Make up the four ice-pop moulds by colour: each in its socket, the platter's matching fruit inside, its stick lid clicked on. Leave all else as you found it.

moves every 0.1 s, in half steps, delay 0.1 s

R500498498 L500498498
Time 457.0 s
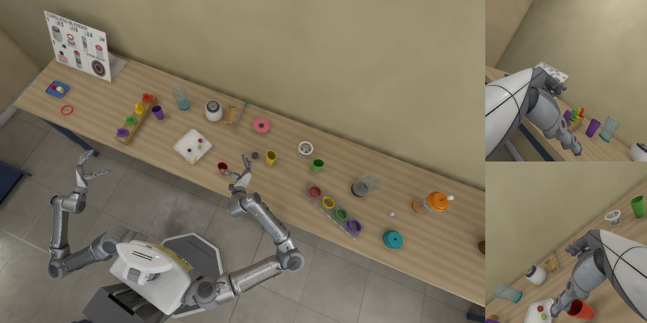C569 R492781359445537575583512555104t509490633i525612635m507613635r489613631e556797256 L324801367569519570559540430104t509510633i525388635m506387635r489387631e281846244

R501496496 L500496498
R501490496e500492500 L500490498e500492502
R501482496e500484500 L501482496e500484500
R500474498e500476500 L501474496e500476500
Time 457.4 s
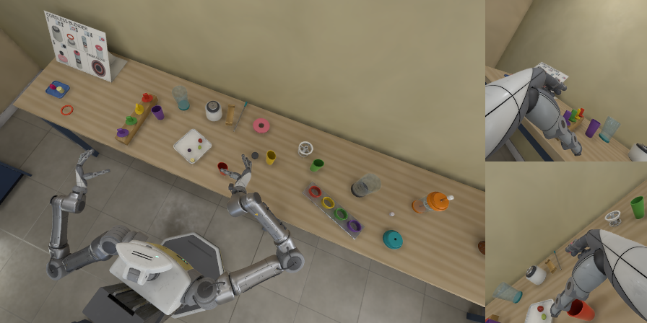C569 R492780359445537575583512555104t509490633i525612635m507613635r489613631e556797256 L324799367569519570559540430104t509510633i525388635m506387635r489387631e281845244

R500466498e500468500 L501466496e500468500
R500458498e500460500 L500458498e500460502
R501452496e500456502 L500452498e499456504
R501446496e500452502 L500446498e497454506
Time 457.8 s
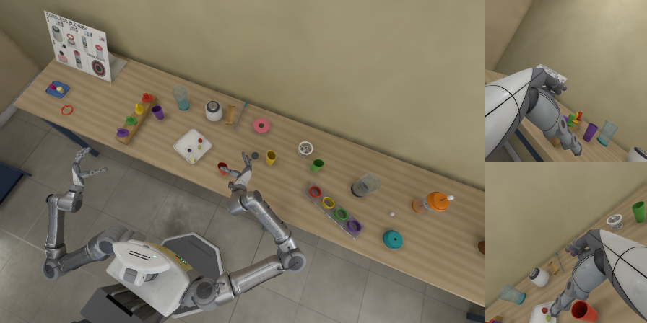C569 R492771359445537574583512555104t509490633i525612635m507613635r489613631e556788256 L324791367569519570559540430104t509510633i525388635m506387635r489387631e281836244

R500444498e500450502 L501444496e495452505
R500450498e500456502 L501450496e497456504
R501456496e500460500 L501456496e500458502
R501458496e500460500 L500456498e500458502
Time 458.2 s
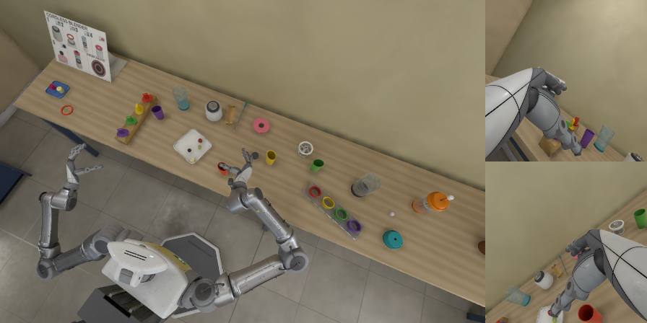C569 R492762359445537574582512555104t509490633i525612635m507613635r489613631e556780256 L324781367569519570559540430104t509510633i525388635m506387635r489387631e281828245

R501460496e500460498 L500458498e502460500
R500454498e500456500 L500454498e500456502
R500454498e500456500 L501454496e500458500
R501454496e500456500 L501454496e500456502
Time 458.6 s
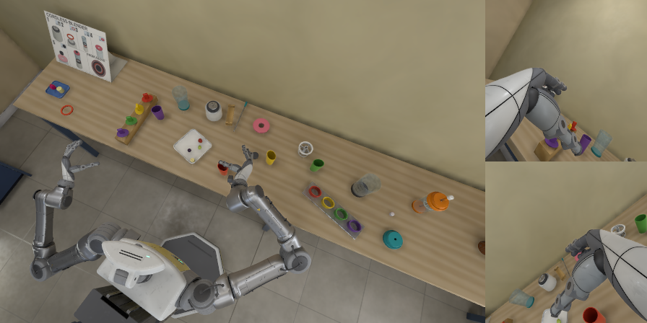C569 R492753359445537574583512555104t509490633i525612635m507613635r489613631e556771256 L324772367569519570559540430104t509510633i525388635m506387635r489387631e281819245

R501456496e500460500 L501456496e500458500
R503458496e500460500 L500458498e500460500
R502456498e500458500 L500456498e500458502
R500456498e500458500 L500454498e500458502
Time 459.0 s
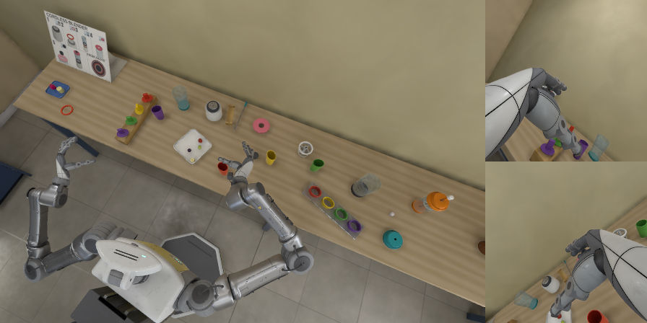C569 R492743359445537574583512555104t509490633i525612635m507613635r489613631e556760256 L324762367569519570559540430104t509510633i525388635m506387635r489387631e281808245

R499454496e500456500 L501452496e500456502
R501452496e500454500 L501452496e500456502
R501452496e500456500 L501454496e500456500
R501454496e500458500 L501456496e500456500
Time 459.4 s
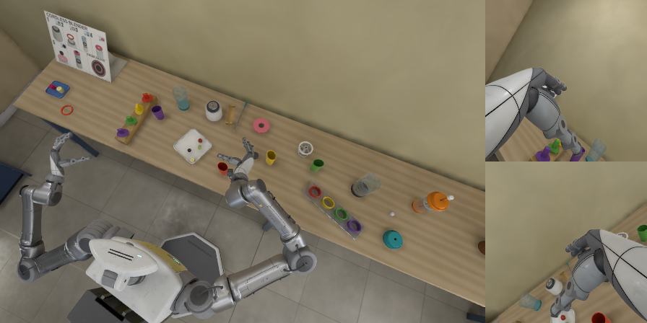C569 R492734359445537574583512555104t509490633i525612635m507613635r489613631e556752256 L324754367569519570559540430104t509510633i525388635m506387635r489387631e281801245

R501456496e500458500 L501454496e500458502
R500456498e500458500 L500456498e500458502
R500454498e500456500 L500454498e500456502
R501454496e500456500 L499454496e500456500
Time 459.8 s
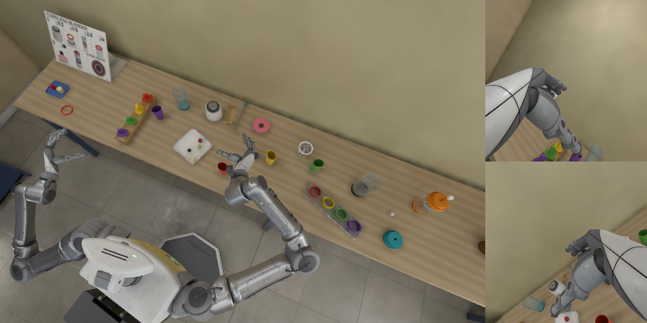C569 R492725359445537574583512555104t509490633i525612635m507613635r489613631e556743256 L324745367569519570559540430104t509510633i525388635m506387635r489387631e281792245

R501456496e500460500 L499456496e500458500
R501458496e500460500 L501456496e500460502
R501456496e500458500 L501456496e500458502
R501456496e500458500 L501456496e500460502
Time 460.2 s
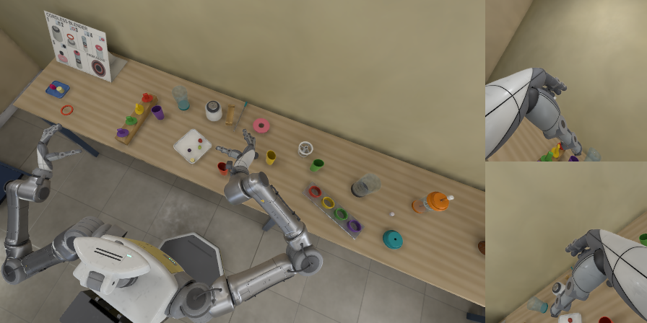C569 R492716359445537574583512555104t509490633i525612635m507613635r489613631e556734256 L324736367569519570559540430104t509510633i525388635m506387635r489387631e281783245

R501456496e500460500 L500458498e500460502
R501458496e500460500 L500456498e500458502
R501460496e500460500 L501458496e502458500
R501466496e500464498 L501464496e505462497
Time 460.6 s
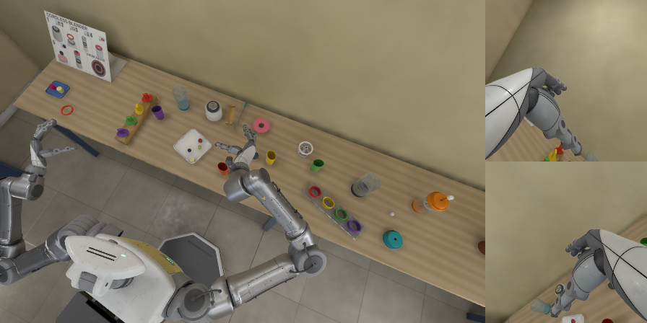C569 R492708359445537575583512555104t509490633i525612635m507613635r489613631e556725256 L324727367569519570559540430104t509510633i525388635m506387635r489387631e281774245

R501474496e500472498 L501474496e505472497
R501482496e500482500 L501482496e502482500
hold
hold
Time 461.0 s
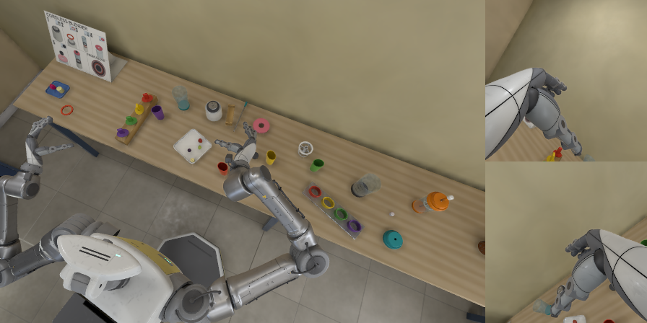C569 R492703359445537575583512555104t509490633i525612635m507613635r489613631e556719256 L324722367569519570559540430104t509510633i525388635m506387635r489387631e282768244

R500496498
hold
hold
R499524496498496498500t500501500i500499500m500499500r500499500
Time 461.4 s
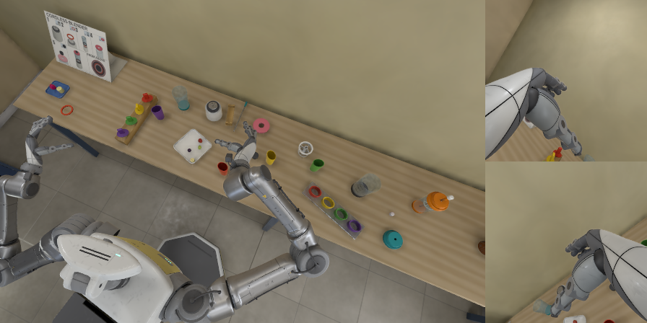C569 R492703360445537574583512555104t509490633i525612635m507613635r489613631e556719256 L324722367569519570559540430104t509510633i525388635m506387635r489387631e282767244

R496554499497494493500t501504501i500496501m500496500r500496500
R494580501494492489500t501507501i500493501m500492500r500492500
R494592501494490487500t501509500i500491500m500490500r500490500
R494600501492488487500t502510500i500489500m500489500r500489500
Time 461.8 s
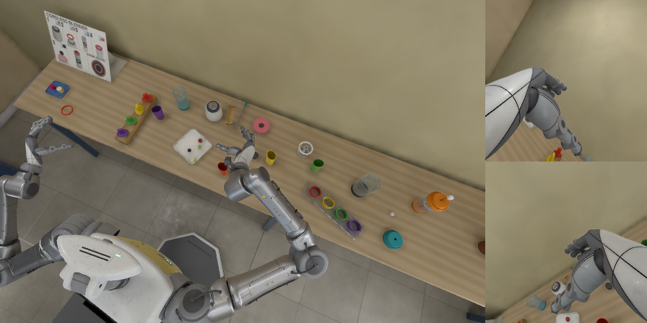C569 R490716360444543571580509559095t510496634i525606636m506607635r489607631e556724255 L324722367569519570559540430104t509510633i525388635m506387635r489387631e281767244

R494600499492488487500t502510500i500491499m500489500r500489500
R494602499492488489500t502510500i500491500m500489500r500489500
R494602499492488487500t502510500i500490500m500489500r500489500
R496602499492488487500t502511500i500489500m500490500r500495500
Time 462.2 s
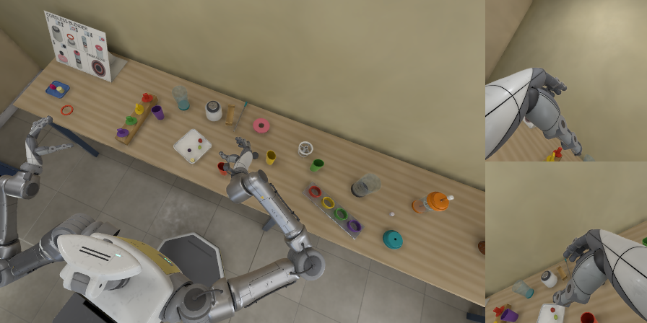C569 R489741360442553561575505566066t512510634i525592636m506591635r489591631e556735252 L324722367569519570559540430104t509510633i525388635m506387635r489387631e282767244

R496602499492490487500t500506500i500496500m500498500r500495500
R496602499492490487500t500499500m500499500r500499500
R498602500492488487500t500499500i500499500m500498500r500496500
R498600500492488487500t500503500i500497500m500498500
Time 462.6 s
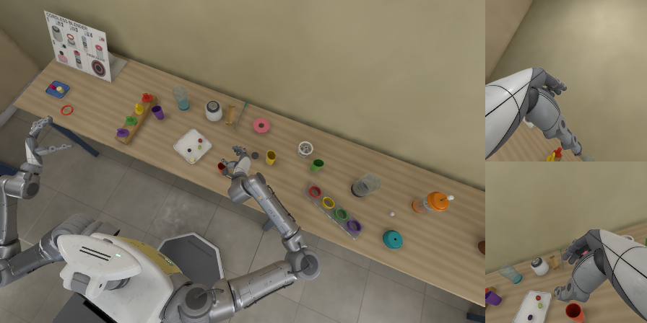C569 R488760361443561554570503571057t513514634i525587636m506587635r489587631e556742250 L324722367569519570559540430104t509510633i525388635m506387635r489387631e282767244

R498602500492490487500t501515498i500491499m500496499r500498500
R500602500494490487500t500502500i500499500m500499500
R498602500492488487500i500501500
R498598500492488487500t499494501
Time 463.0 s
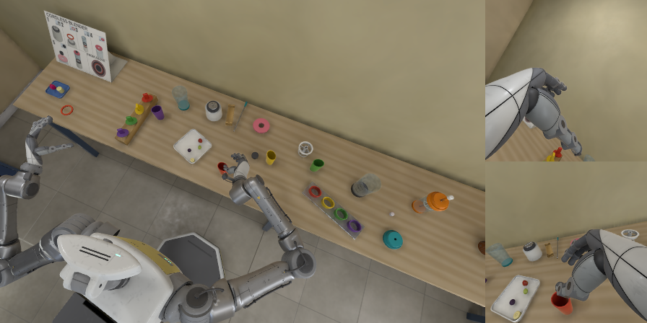C569 R487785361445571545563501577048t513519634i525583635m506584635r489585631e553751250 L324722367569519570559540430104t509510633i525388635m506387635r489387631e281767244

R500596500492490489500
R500584498494492489500
R500564498495494491500
R501536496
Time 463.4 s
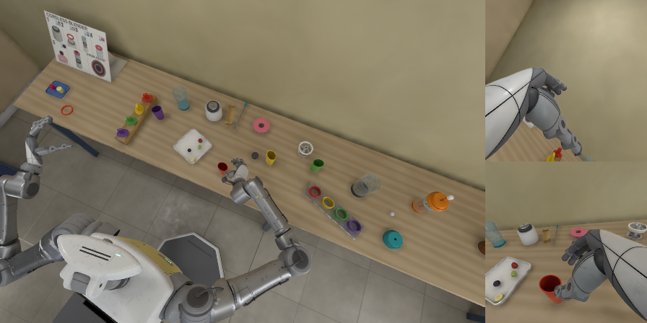C569 R487802361448576538558500581051t513517634i525584635m506585635r489585631e551755251 L324722367569519570559540430104t509510633i525388635m506387635r489387631e281767244

R501510496500498498500
hold
hold
hold
hold
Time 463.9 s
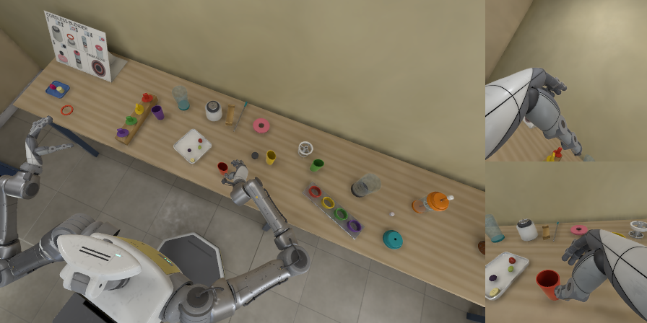C569 R487805361448577537557500582051t513517634i525584635m506585635r489585631e550757251 L324722367569519570559540430104t509510633i525388635m506387635r489387631e282767244

R500496498
R501494496
hold
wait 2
R487522508
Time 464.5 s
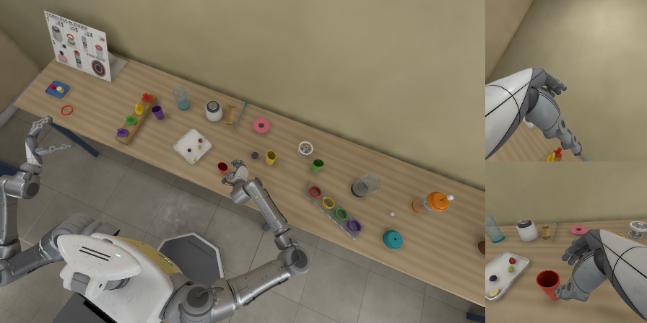C569 R487805361448577537557500582051t513517634i525584635m506585635r489585631e551757251 L324722367569519570559540430104t509510633i525388635m506387635r489387631e282767244

R471544520
R460558526
R462556524500502500500
R469546517
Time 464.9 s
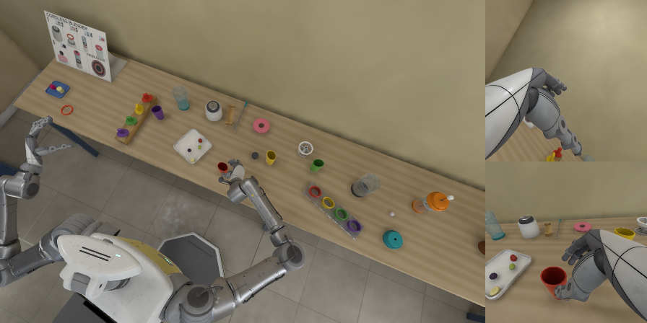C569 R482812365448577536557500582051t513517634i525584635m506585635r489585631e546762256 L324722367569519570559540430104t509510633i525388635m506387635r489387631e281767244

R480530509
R491514503500500500500
hold
R500498498
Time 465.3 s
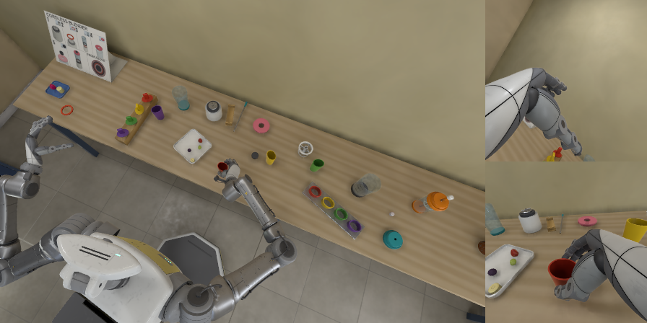C569 R478820368448577536558500582051t513517634i525584635m506585635r489585631e541768259 L324722367569519570559540430104t509510633i525388635m506387635r489387631e282767244

hold
Rt500503500i500498500m500498500r500498500
Rt501506500i500495500m500495500r500495500
Rm500495500r500495500
Rt501505500i500495500m500495500r500495500
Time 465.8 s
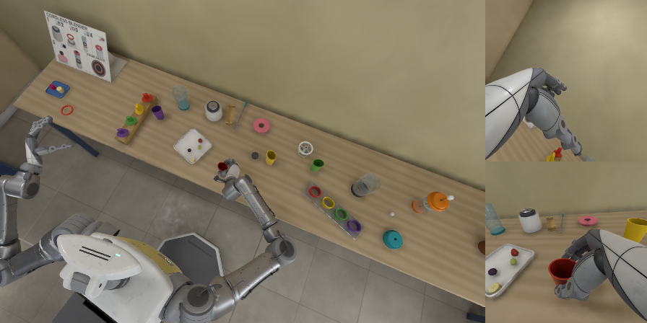C569 R478820368448577536558500582047t513519634i525582635m506583635r489583631e541768259 L324722367569519570559540430104t509510633i525388635m506387635r489387631e282767244

Rt500501500i500495500m500495500r500495500
Ri500499500m500499500r500494500
Rt500506499i500498500r500496500
Rt501508498
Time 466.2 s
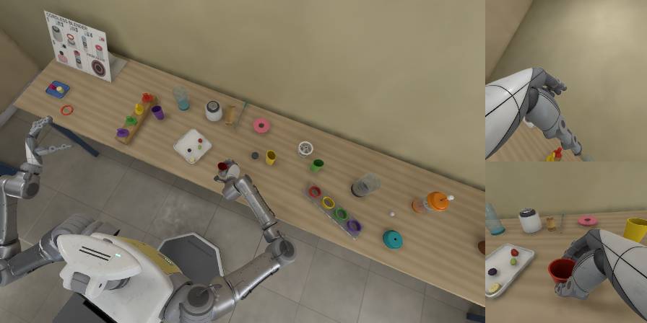C569 R478820368448577536558500582042t514520634i525578636m506578636r489576631e541768259 L324722367569519570559540430104t509510633i525388635m506387635r489387631e282767244

R500494498t501508499i500497499m500498499r500498500
R501476496500504500500t500506499m500496499
R501454496500510500500i499495499
R498440498500518500500t500506499
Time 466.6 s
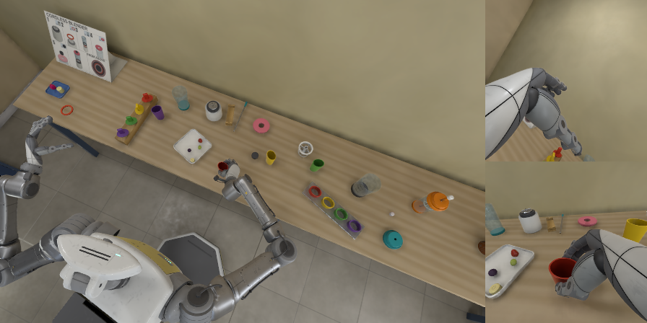C569 R478818368448577537559500581041t514522634i525579635m506579635r489574632e541768260 L324722367569519570559540430104t509510633i525388635m506387635r489387631e282767244

R496438499500524500500m500498499
R493450503500522500500
R493464507502518500500
R495480505502512500500
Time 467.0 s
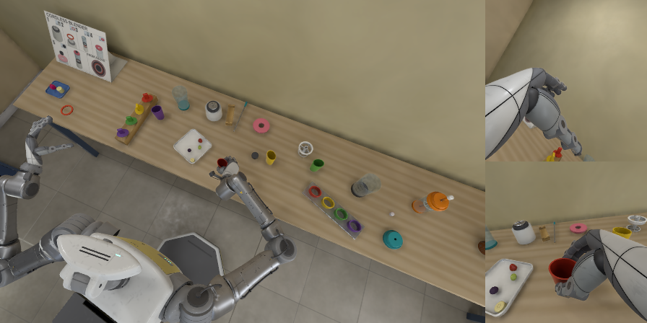C569 R477807369454577544570501572041t514522634i525578635m506579635r489574632e540767262 L324722367569519570559540430104t509510633i525388635m506387635r489387631e282767244

hold
R500498498
hold
hold
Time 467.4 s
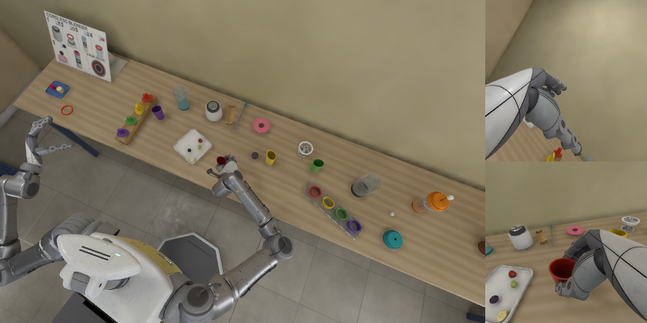C569 R477805370457577547573500568041t514522634i525578635m506579635r489574632e539767264 L324722367569519570559540430104t509510633i525388635m506387635r489387631e281767244

hold
hold
R501500496
hold
R501498496
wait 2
L500498498
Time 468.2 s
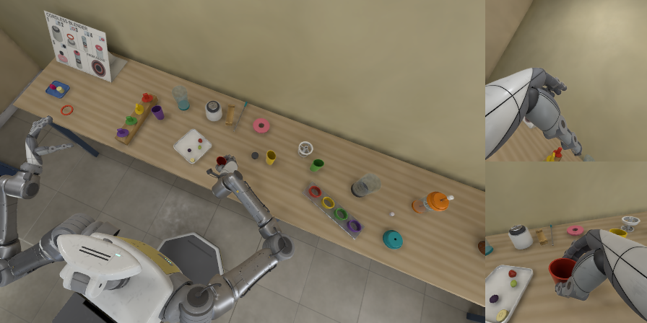C569 R477805370457577547573500568041t514522634i525578635m506579635r489574632e539768264 L324722367569519570559540430104t509510633i525388635m506387635r489387631e282767244

L504502503500502498500
L512508514499504494500
L520516525498508490500
Rt500507499i500497500m500498500 L528524539494512487500
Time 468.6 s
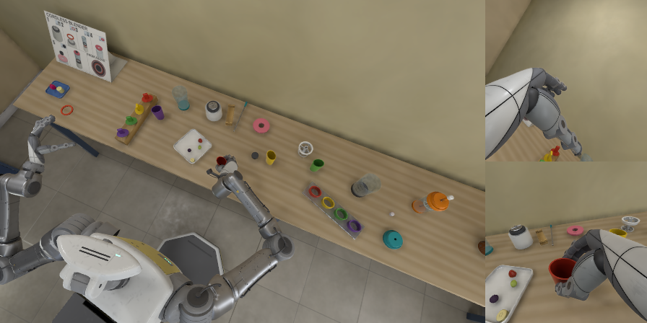C569 R477805370457577547573500568041t514522634i525578635m506579635r489574632e539768264 L326724370571518568559538429104t509510633i525388635m506387635r489387631e281768246

L539530551493516483500
L554536559491518480500
L568544567489522480500
L584548574487524482500e498518603
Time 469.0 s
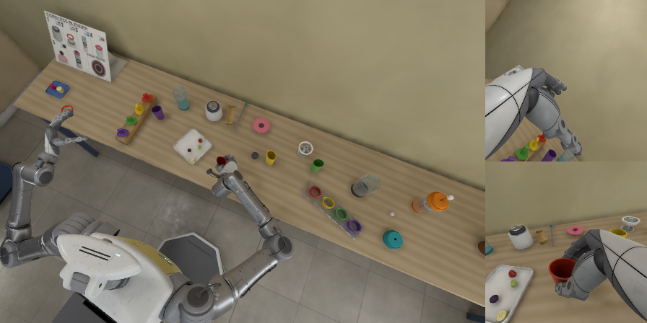C569 R476805370457577547573500568041t514522634i525579636m506579636r489574632e539768264 L338732383582511556552524418104t509510633i525388635m506387635r489387631e281775264

L599552578484526483500e500512615
L615554579482526485500e507508625
L628558577479528489500e512502631
L637560572479528495500e517492636
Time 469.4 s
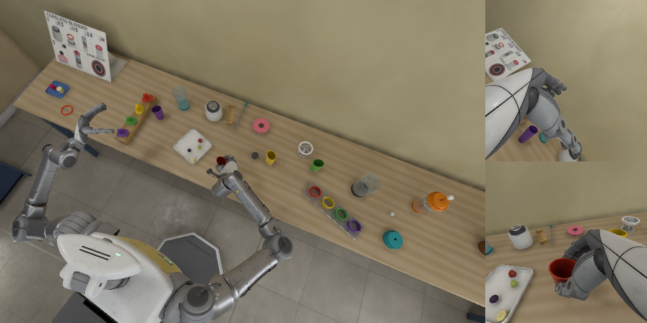C569 R477805370457577547573500568041t514522634i525579636m506579636r489574632e539767264 L359742397591507540539510408104t509510633i525388635m506387635r489387631e282777282

L640564564478528499500e521480637
L637566558479524505500e526468634
L627568552480522513500e528456630
L612568548481518517500e530444622
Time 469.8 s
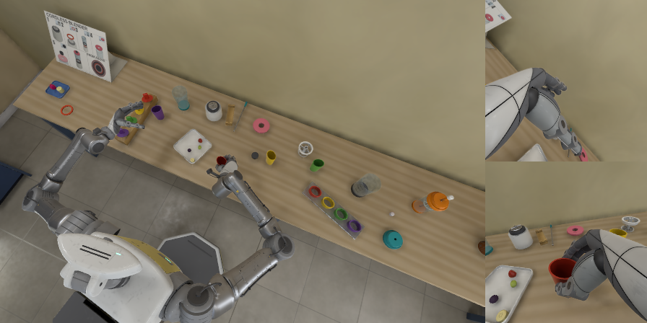C569 R477805370457577547573500568041t514522634i525579636m506579636r489574632e539767264 L392759410598513517518494402104t509510633i525388635m506387635r489387631e289771316

Rt500507499 L590570546484514522500e529434612
Rt500507499 L563570548487508528500e529424602
Rt500507499 L537568550489504533500e527418589
Rt500506499 L510564552491498535500e524412577
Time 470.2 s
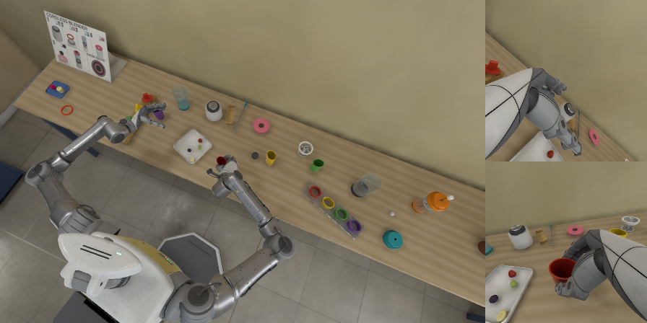C569 R477805370457577547573500568041t514522634i525579636m506579636r489574632e539768264 L406773419595529509513488402104t509510633i525388635m506387635r489387631e293760333

Rt500506499 L481558554494494538500e523414562
Rt500507499 L455548556496492538500e521420550
Rt500507499 L435538557496488536500e515422537
Rt500506499 L420526556499486534500e512424528
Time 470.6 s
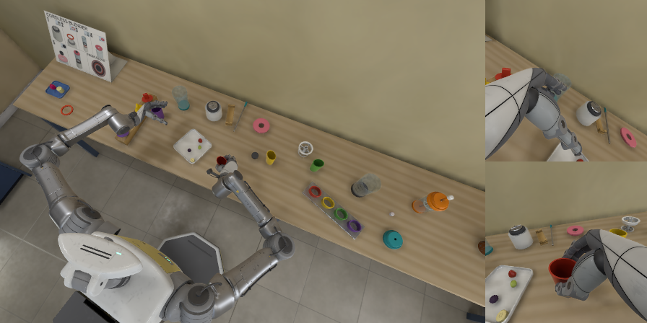C569 R477805370457577547573500568041t514522634i525579636m506579636r489574632e539767264 L401786431585552510519488403104t509510633i525388635m506387635r489387631e298743345

Rt500506499 L415512554501486533500e509432520
Rt500506499 L411504549502484529500e510444516
Rt500506499 L413498541502484525500e507454509
Rt500506499e498498502 L420492534503486521500e503462505
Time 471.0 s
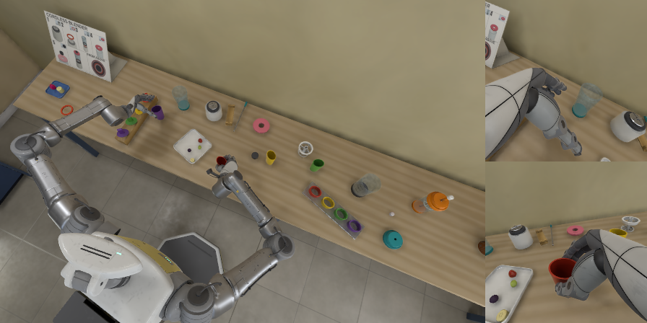C569 R477805370457577547573500568041t514522634i525579636m506579636r489574632e539768264 L380790445569569520533495406104t509510633i525388635m506387635r489387631e299725349

Rt500506499 L431490526501488516500e504470503
Rt500506499 L447492518502490512500e504480503
Rt500506499 L464492511503492509500e502488500
Rt500506499 L481494503
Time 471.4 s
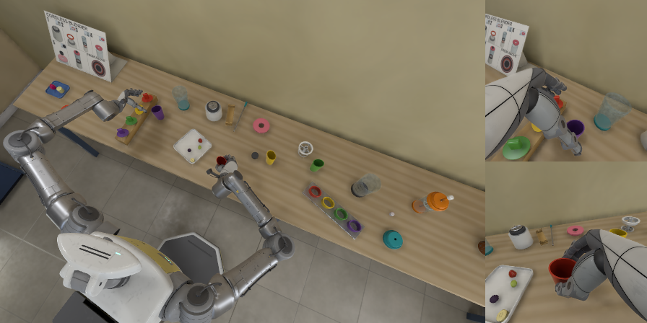C569 R476805370457577547573500568041t514522634i525579636m506579636r489574632e539767263 L368789450561575526540499408104t509510633i525388635m506387635r489387631e299720349

Rt500506499
Rt500506499
Rt500506499
Rt500506499
Rt500506499
Rt500506499
Rt500506499 L503496494
Rt500506499 L503496492
